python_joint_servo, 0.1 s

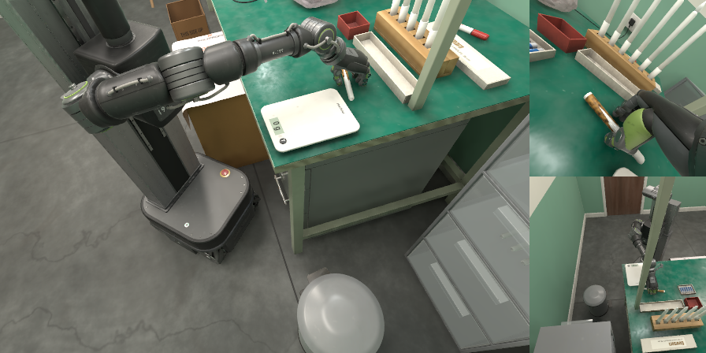R joints 111 -21 66 47 -63 -42 23, 509 317 767, -3 11 -99, 71 70 5, 34, tips 16 24 113, 25 73 114, 6 76 114, -11 76 111, -27 75 99. Torso joints 529. Camera 688 -378 1315, -35 45 -82, 87 49 -10
arm.servo_j([1.935, -0.367, 1.149, 0.816, -1.099, -0.741, 0.401])
arm.gripper.move(0.034)
arm.move_thumb(0.016, 0.024, 0.113)
arm.move_index(0.025, 0.073, 0.114)
arm.move_middle(0.006, 0.076, 0.114)
arm.move_ring(-0.011, 0.076, 0.111)
arm.move_little(-0.027, 0.075, 0.099)
torso.move(0.529)

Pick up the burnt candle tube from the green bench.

arm.servo_j([1.936, -0.366, 1.149, 0.818, -1.100, -0.740, 0.402])
arm.gripper.move(0.028)
arm.move_thumb(0.016, 0.029, 0.114)
arm.move_index(0.025, 0.067, 0.114)
arm.move_middle(0.006, 0.071, 0.114)
arm.move_ring(-0.011, 0.071, 0.111)
arm.move_little(-0.028, 0.069, 0.100)
